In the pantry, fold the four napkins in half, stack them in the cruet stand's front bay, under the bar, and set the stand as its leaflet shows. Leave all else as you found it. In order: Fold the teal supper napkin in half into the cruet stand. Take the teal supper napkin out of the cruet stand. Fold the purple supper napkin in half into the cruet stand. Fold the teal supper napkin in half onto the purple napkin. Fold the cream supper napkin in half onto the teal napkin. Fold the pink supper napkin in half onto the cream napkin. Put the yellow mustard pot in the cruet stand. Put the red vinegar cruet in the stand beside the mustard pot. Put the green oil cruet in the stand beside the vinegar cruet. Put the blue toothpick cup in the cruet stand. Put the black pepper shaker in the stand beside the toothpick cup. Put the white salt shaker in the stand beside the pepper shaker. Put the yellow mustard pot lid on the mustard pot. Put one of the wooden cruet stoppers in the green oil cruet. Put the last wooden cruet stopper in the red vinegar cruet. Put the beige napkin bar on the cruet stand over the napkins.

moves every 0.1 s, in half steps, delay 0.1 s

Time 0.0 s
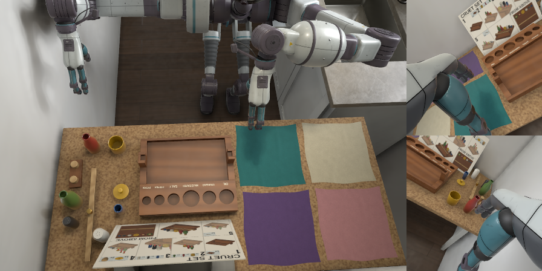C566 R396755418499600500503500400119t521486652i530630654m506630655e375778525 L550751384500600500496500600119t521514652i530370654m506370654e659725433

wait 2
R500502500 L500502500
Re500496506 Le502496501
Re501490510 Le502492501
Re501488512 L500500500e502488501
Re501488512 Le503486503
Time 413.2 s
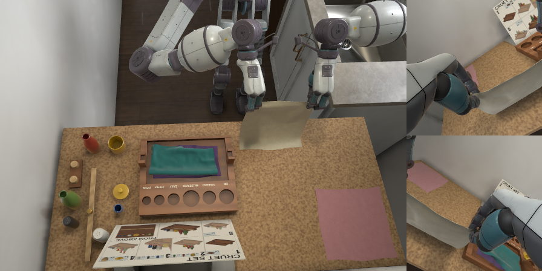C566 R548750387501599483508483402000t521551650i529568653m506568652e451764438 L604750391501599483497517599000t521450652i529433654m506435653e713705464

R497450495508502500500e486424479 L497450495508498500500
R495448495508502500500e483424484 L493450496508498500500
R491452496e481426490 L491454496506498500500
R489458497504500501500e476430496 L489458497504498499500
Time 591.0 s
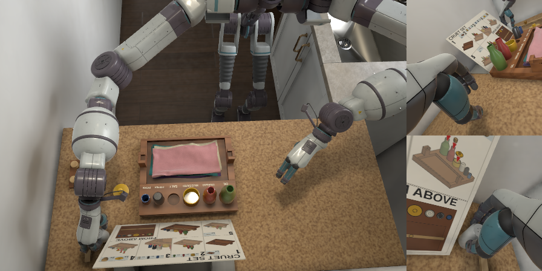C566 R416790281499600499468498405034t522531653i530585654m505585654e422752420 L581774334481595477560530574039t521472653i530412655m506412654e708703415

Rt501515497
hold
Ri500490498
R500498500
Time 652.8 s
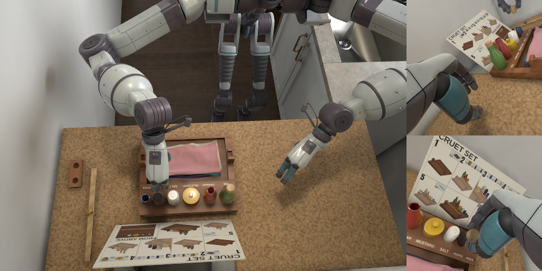C566 R476756319499600499495499400019t522532653i530574655m506569654e413746431 L581774334481595477560530574039t521472653i530412655m506412654e708703415

R588498482500492498500
R586500482500494500500
R588502482500494500500e545508443
R589506484500494500500e546506447
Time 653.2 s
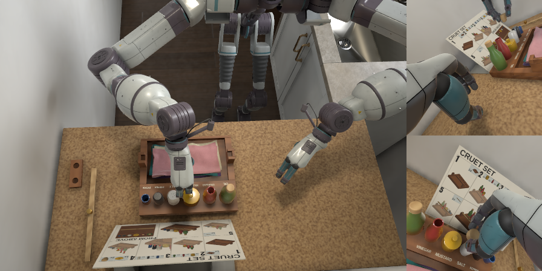C566 R494756315500600499500499400019t522532653i530574655m506569654e422749418 L581774334482595477560530574039t521472653i530412655m506412654e708703415

R585510487
R568520491
R548526494500498500500
R528526497
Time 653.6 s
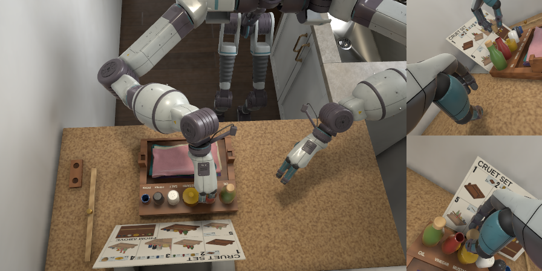C566 R509760313500600499502499400019t522532653i530574655m506569654e431752410 L581774334481595477560530574039t521472653i530412655m506412654e708703415

R516520500
hold
R502504501
hold
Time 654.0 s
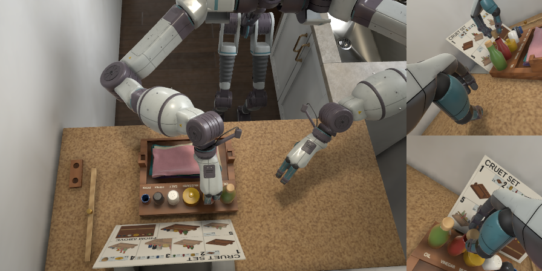C566 R511762313500600499503499400019t522532653i530574655m506569654e432753410 L581774334481595477560530574039t521472653i530412655m506412654e708702415

hold
hold
hold
R500498498
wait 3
R500500498508500500500
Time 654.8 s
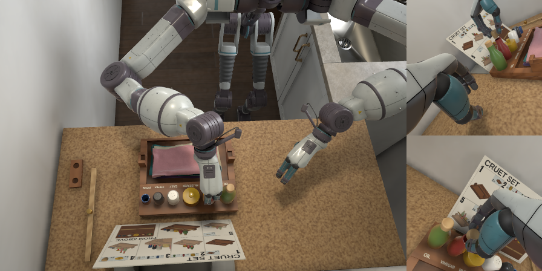C566 R511762313500600499503499400019t522532653i530574655m506569654e432753410 L581774334481595477560530574039t521472653i530412655m506412654e708703415

R499502496518500499500
R501504496523500500500t501513497i499490497
R501506496523500500500t501512497m500498499
hold
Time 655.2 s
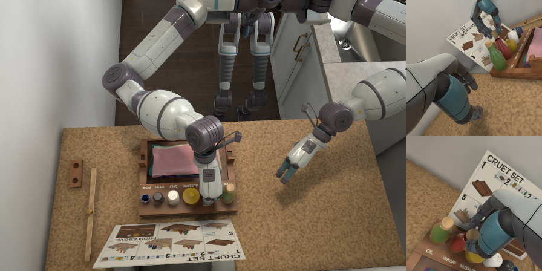C566 R511763313500599511503511401019t522532653i530574655m506569654e436752405 L581774334481595477560530574039t521472653i530412655m506412654e708702415

hold
R500500500500500500500
hold
hold
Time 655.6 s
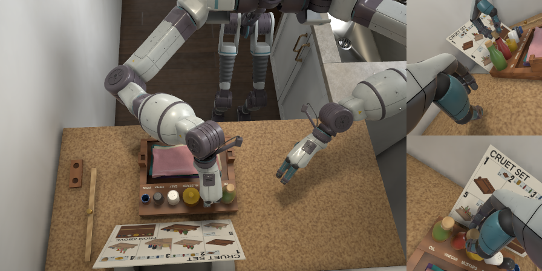C566 R511763312501599515503515401019t522532653i530574655m506569654e436751405 L581774334481595477560530574039t521472653i530412655m506412654e708702415

R500502500
R500504502
R500506502
R500508502
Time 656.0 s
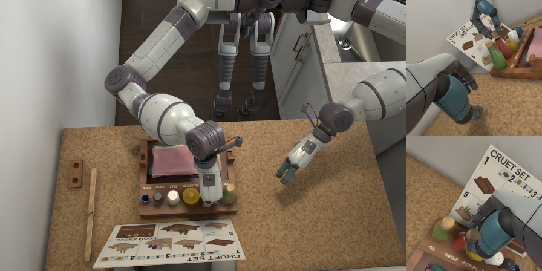C566 R511764312501599515503515401019t522532653i530574655m506569654e436752405 L581774334481595477560530574039t521472653i530412655m506412654e708703415

R500508500
R500508500
R500508500
R500508500
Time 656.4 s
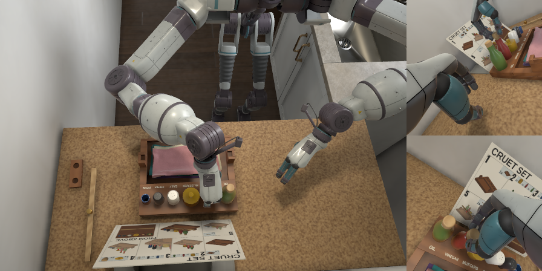C566 R511765313501599515503515401019t522532653i530574655m506569654e436753405 L581774334481595477560530574039t521472653i530412655m506412654e708703415

R500506500
R500506500
R500506500
R500506500
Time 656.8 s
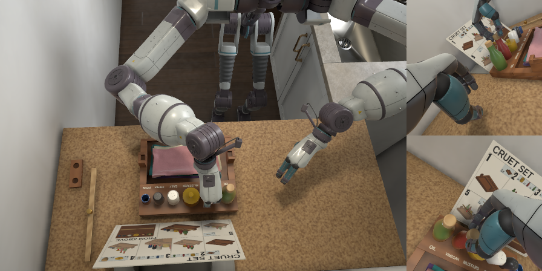C566 R511767313501599515503515401019t522532653i530574655m506569654e436753406 L581774334481595477560530574039t521472653i530412655m506412654e708702415

R500508500t500514497i499488496
R500510500t500516496i499487495
R500512500t501518496i499486495m500497500
R500500500
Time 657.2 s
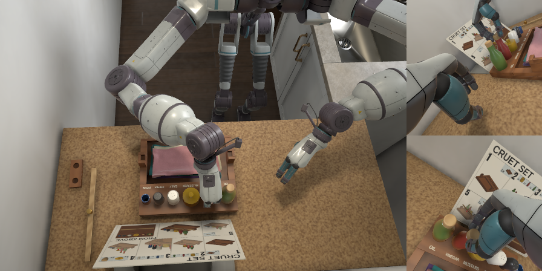C566 R511767313500599514503514401018t522532653i530573655m506568653e436753406 L581774334481595477560530574039t521472653i530412655m506412654e708703415

Rm500499501
Rm501498499
hold
hold
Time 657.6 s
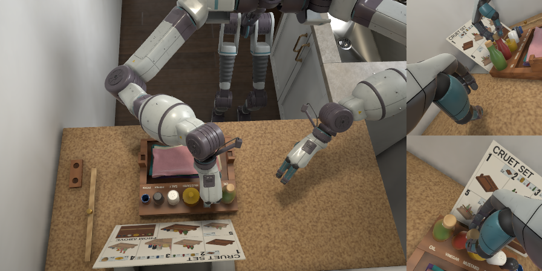C566 R511767313500599515503515401018t522532653i529574655m506569654e436753406 L581774334481595477560530574039t521472653i530412655m506412654e708703415

hold
Rt500510498i500492497m500498500
Rt500502500i500499500m500499500
Rt500499500i500501500m500501500
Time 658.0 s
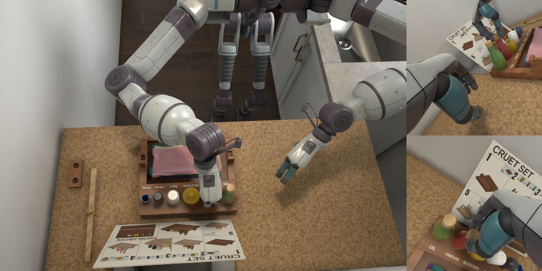C566 R511766313500599515503515401019t522531653i530574655m506569654e436753406 L581774334481595477560530574039t521472653i530412655m506412654e708702415

hold
Ri500501500m500502500
Rt500500499i500501500
Rt500497500i500504500m500506501
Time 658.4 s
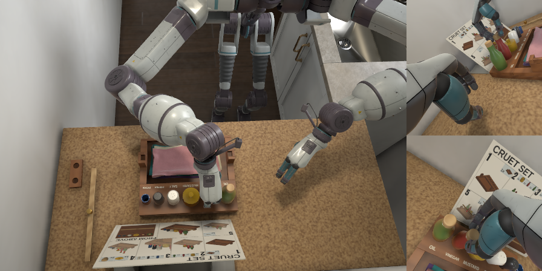C566 R511767313500599515503515401022t522530653i530576655m506570653e436753406 L581774334481595477560530574039t521472653i530412655m506412654e708703415

Rt500493500i500512499m500513501
Rt500490500i500513499m500522500
Rt500494500m500523500
Rt500499500i500504500m500514500
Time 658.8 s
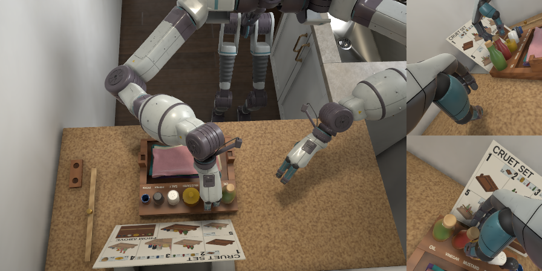C566 R511767313500599515503515401047t522521653i530588654m506590653e436753406 L581774334481595477560530574039t521472653i530412655m506412654e708703415

Rt500503501m500501501
Rt500503500m500496501
R500498500t499503500m500496501
Rt499503500m500498500
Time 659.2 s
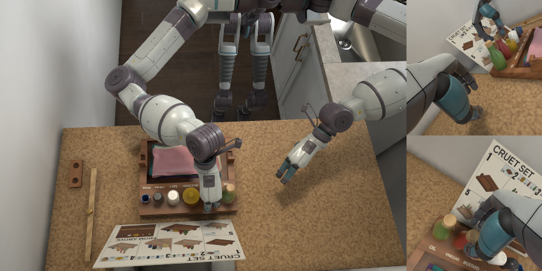C566 R511767313501599515503515401045t522524653i530590654m506590654e436753406 L581774334481595477560530574039t521472653i530412655m506412654e708703415

hold
hold
hold
R500490500
R500476500
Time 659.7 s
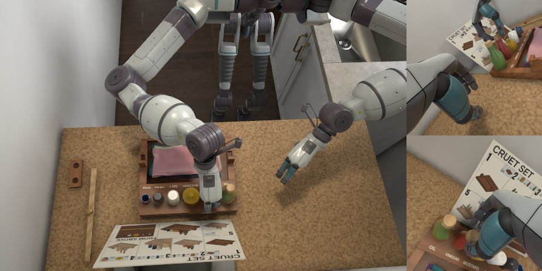C566 R511767313501599515503515401043t521527653i530590654m506590654e436753405 L581774334481595477560530574039t521472653i530412655m506412654e708703415

R498460500
R492450502500502500500
R468450504498510500500
R439458505494520501500
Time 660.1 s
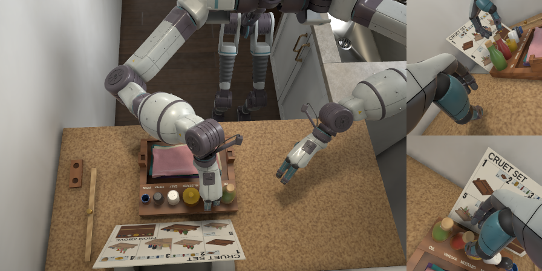C566 R510758313501599514501514401043t521527653i530590654m506590654e436749404 L581774334481595477560530574039t521472653i530412655m506412654e708702415

R420476504492528502500
R414490501492534502500e460488537
R411498500494536501500e462490537
R413502497495538503500e465492534
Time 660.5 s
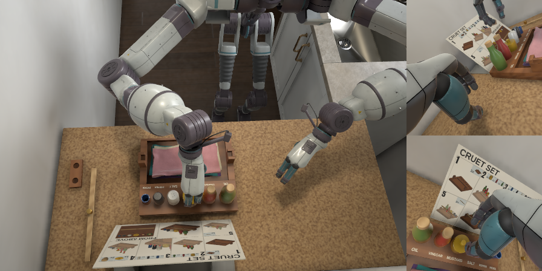C566 R494753313502600509480509402043t521527653i530590654m506590654e428747412 L581774334481595477560530574039t521472653i530412655m506412654e708702415

R412506495495538503500e472498530
R412506493495538503500e474494529
R410510494495536503500
R410514494497536505500
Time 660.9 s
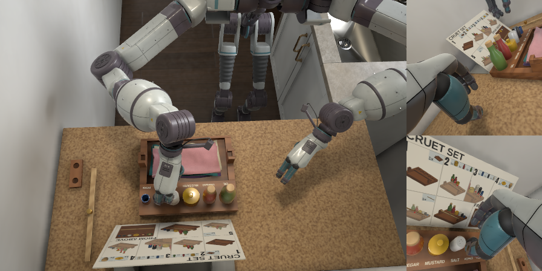C566 R475754312503600504454505411043t521527653i530590654m506590654e422746418 L581774334481595476560530574039t521472653i530412655m506412654e708702415

R412516493497538505500
R413514491497538503500
R413518489497538503500
R411518490499538502500e490494511
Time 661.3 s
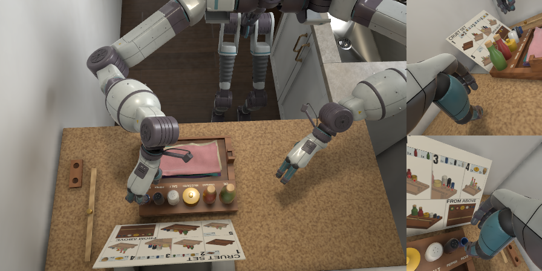C566 R456757311502600501432502427043t521527653i530590654m506590654e419746422 L581774334481595477560530574039t521472653i530412655m506412654e708702415

R408522488500538502500
R408522486499538502500
R409526484499536502500
R411528481500536502500
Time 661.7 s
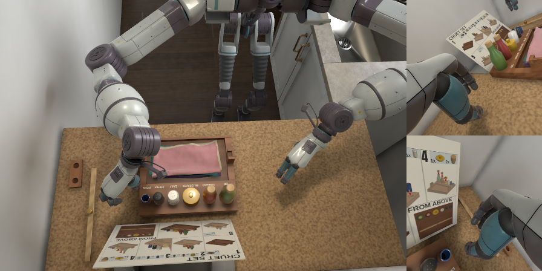C566 R437761309501600500414501448043t521527653i530590654m506590654e418746423 L581774334481595476560530574039t521472653i530412655m506412654e708702415

R411534481500536502500e507500488
R413538481500536502500e509500487
R415544480501536504500e513504486
R420550479500532502500
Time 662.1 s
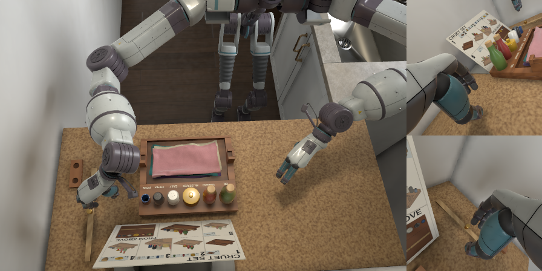C566 R418768305501600500404501472043t521527653i530590654m506590654e421746420 L581774334481595476560530574039t521472653i530412655m506412654e708702415

R433566482499528502500
R447576485499522502500
R464574488499514502500
R480562493499508502500
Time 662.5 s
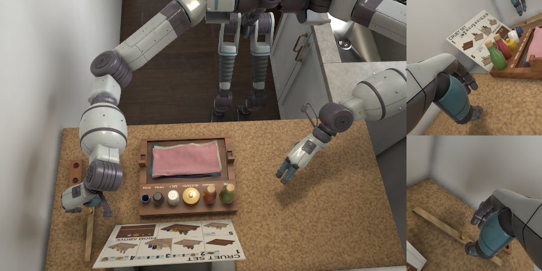C566 R404782302501600500400501491043t521527653i530590654m506590654e424751417 L581774334481595477560530574039t521472653i530412655m506412654e708703415

R491544496
R498530499500502500500
R500514500
hold
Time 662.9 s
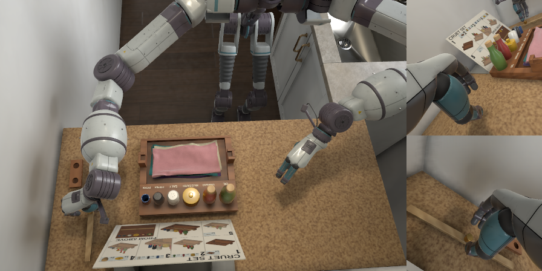C566 R402790302500600500400500494043t521527653i530590654m506590654e425753417 L581774334481595477560530574039t521472653i530412655m506412654e708702415

hold
R500502498
R501506498
R502510500
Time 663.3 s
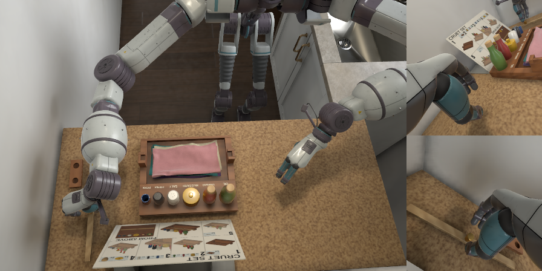C566 R402791302500600500400500494043t521527653i530590654m506590654e425753417 L581774334481595477560530574039t521472653i530412655m506412654e708702415

R502512500
R500512500e499498502
R500512500
R500512500
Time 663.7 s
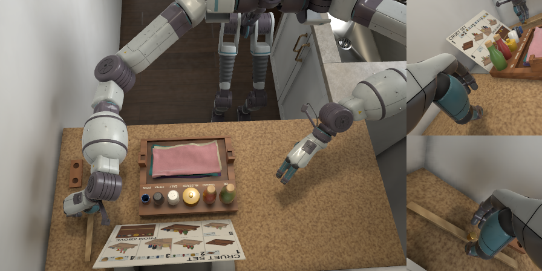C566 R402793301500600500400500494043t521527653i530590654m506590654e425754417 L581774334481595477560530574039t521472653i530412655m506412654e708702415

R502514500
R500512500
R500512500
R500512500
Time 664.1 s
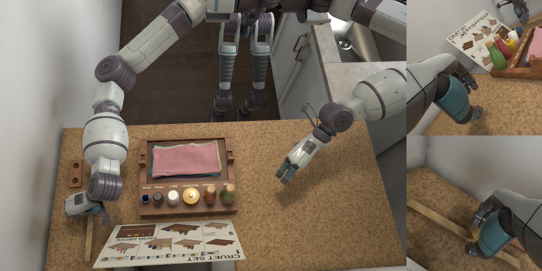C566 R402796302500600500400500494043t521527653i530590654m506590654e425755418 L581774334481595477560530574039t521472653i530412655m506412654e708702415

R500510500
R500508500
hold
hold
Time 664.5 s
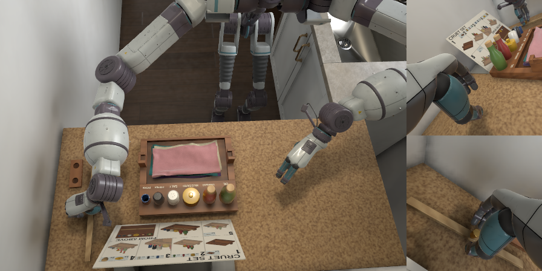C566 R402798301500600500400500494043t521527653i530590654m506590654e425756418 L581774334481595477560530574039t521472653i530412655m506412654e708702415

hold
Rt500504500i500498500m500497500
Rt500505500i500496500m500495500
Rt500505500
Rt500505500i500496500m500495500
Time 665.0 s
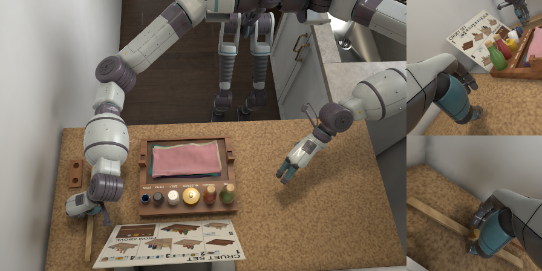C566 R402798301500600500400500494035t521531653i530586654m506586654e425755418 L581774334481595477560530574039t521472653i530412655m506412654e708702415

Rt500505500i500496500m500495500
Rt500504500m500495500
Rt500504500i500496500m500495500
Rt500504500i500496500m500495500
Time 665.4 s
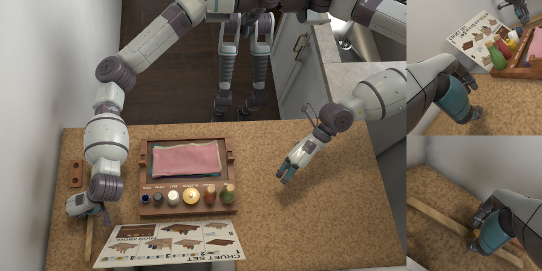C566 R402798301500600500400500494024t521536653i530582654m506580654e425755418 L581774334481595477560530574039t521472653i530412655m506412654e708702415

Rt500505500m500495500
Rt500505500i500496500m500495500
Rt500505500i500496500m500495500
Rt500505500i500496500m500495500
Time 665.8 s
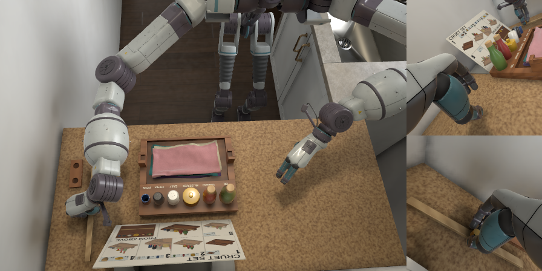C566 R402798301500600500400500494014t522541654i530577654m506574655e425755418 L581774334481595477560530574039t521472653i530412655m506412654e708702415

Rt500500499i500496500m499500500
Rt500499499i500496500m500500499
Ri500496500
Ri500496500
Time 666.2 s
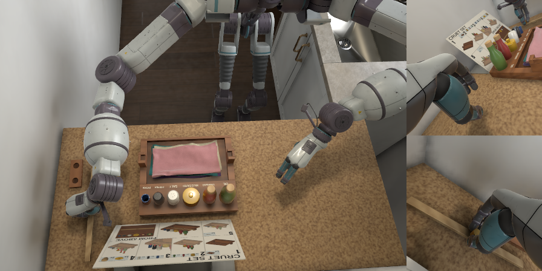C566 R402798301500600500400500493012t522540653i530573655m506574654e425755418 L581774334481595477560530574039t521472653i530412655m506412654e708702415

Rt500504499i500499499m500499499
Rt501510498i500495498m500497499
Rt501512497i500494498m500496499
Rt501512497i500493498
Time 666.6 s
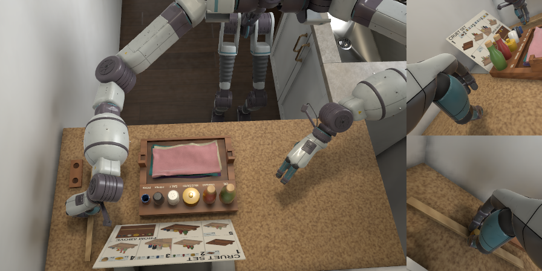C566 R402798301500600500400500493009t522543653i530571654m506574654e425755418 L581774334481595477560530574039t521472653i530412655m506412654e708702415

Rt501513496i500492497m500494498
Rt502515495i499490496m500493497
Rt502517494i499489495m500492496
Rt503519493i499488495m501491496
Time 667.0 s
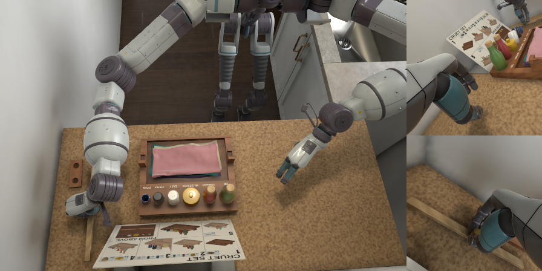C566 R402798301500600500400500493007t521545652i530570654m505573654e425755418 L581774334481595477560530574039t521472653i530412655m506412654e708702415

Rt503521492i499487494m501490495
Ri499487495
Rm501489495
Ri500486495
hold
R500498500
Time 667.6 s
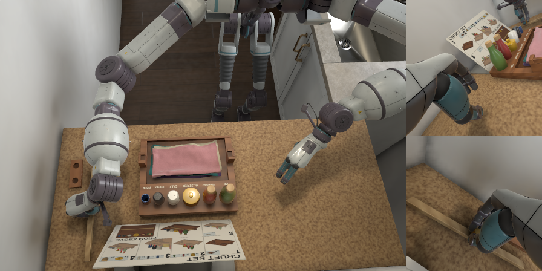C566 R402798301500600500400500493006t521545652i530569653m506574654e425755418 L581774334481595477560530574039t521472653i530412655m506412654e708702415

R500494500
R500486500
R500480500t503518494i499490496
R500476500t503513496i499493497m500491496
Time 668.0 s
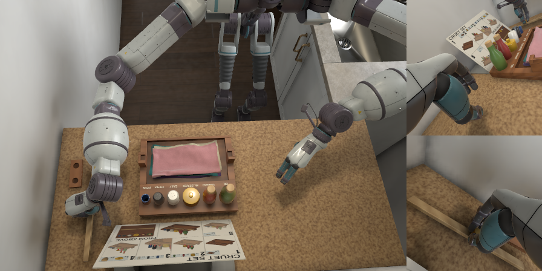C566 R402795301500600500400500493005t521545652i531569653m506573654e425755418 L581774334481595477560530574039t521472653i530412655m506412654e708702415

R500472500t503514496i499492497
R500478500t503517494i499490496m501490495
R500488500t503520493i499488496
Rt502521492i499487495m501489495
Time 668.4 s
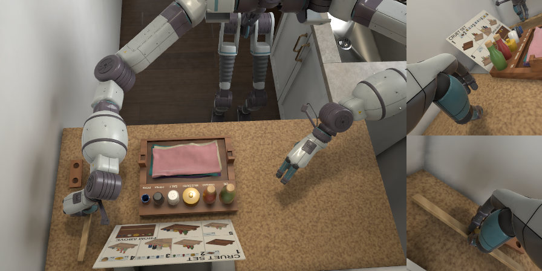C566 R402791302500600500400500494005t522545652i530569654m506573654e425753417 L581774334481595477560530574039t521472653i530412655m506412654e708702415

hold
hold
R500492502
R500482502
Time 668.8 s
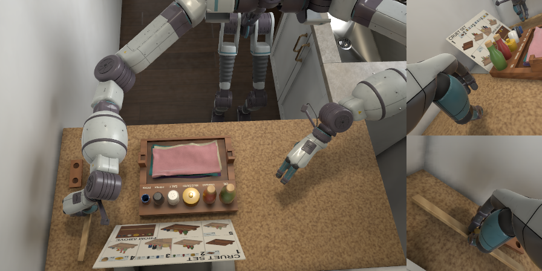C566 R402791302500600500400500494005t522545652i530569654m505572654e425753417 L581774334481595477560530574039t521472653i530412655m506412654e708702415

R500466506
R501456510
R502440518e484476510
R505432528e478472518
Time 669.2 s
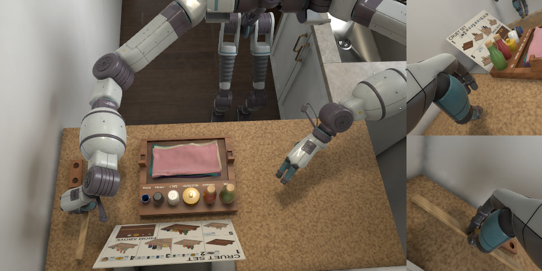C566 R403782303500600500400500494005t522545652i530569654m505572654e423750418 L581774334481595477560530574039t521472653i530412655m506412654e708702415

R508434541500496500500
R511442553500492500500
R518452562500488502500
R523458566500484502500
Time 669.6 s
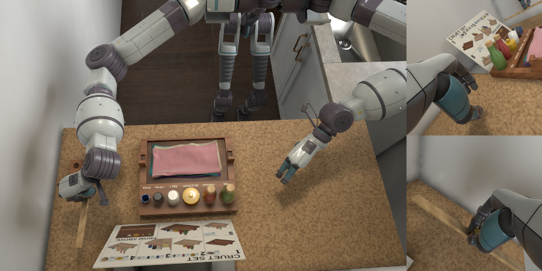C566 R405770314499600499401499489005t522545652i530569654m505572654e416746427 L581774334481595477560530574039t521472653i530412655m506412654e708702415

R530466569500480502500
R534472568502478500500
R538480561502474500500e462478563
R542486553502472500500
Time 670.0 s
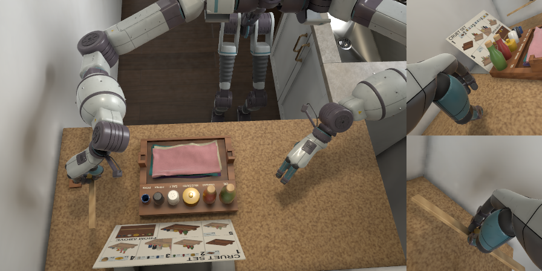C566 R412764327497600498404497473005t522545652i530569654m505572654e408743440 L581774334481595477560530574039t521472653i530412655m506412654e708703415

R546492544502470500500
R547492538500468500500
R546494534500468500500
R547494529500470500500
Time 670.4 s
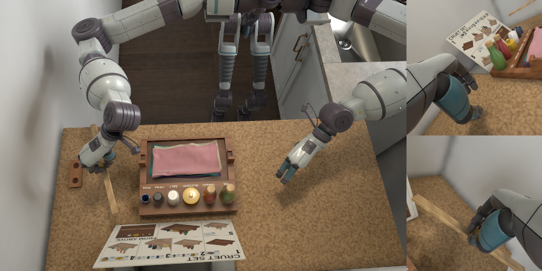C566 R422762335496600498412495452005t522545652i530569654m505572654e403740451 L581774334481595477560530574039t521472653i530412655m506412654e708703415

R546494526500470498500
R546496526500468498500
R545496524500468500500
R547498521500468500500
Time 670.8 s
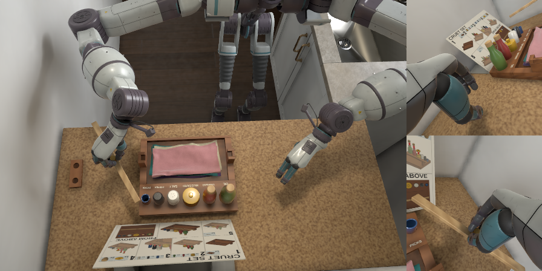C566 R431761340496600497425495434005t522545652i530569654m505572654e400736457 L581774334481595477560530574039t521472653i530412655m506412654e708703415

R548498519500470498500
R548498517498470499500
R547498515498468500500
R547498515500468500500
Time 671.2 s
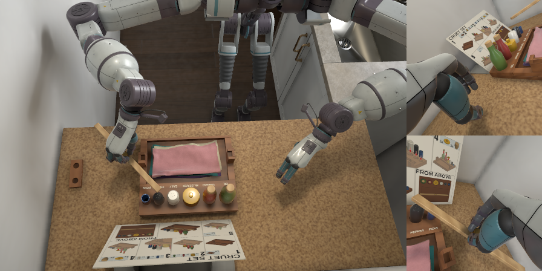C566 R441761344496600495442494419005t522545652i530569654m505572654e398734462 L581774334481595477560530574039t521472653i530412655m506412654e708703415

R549498514500470498500
R547500513498470499500e493480522
R545502513498468499500
R544502512498468499500t501520492i499488495m501489494
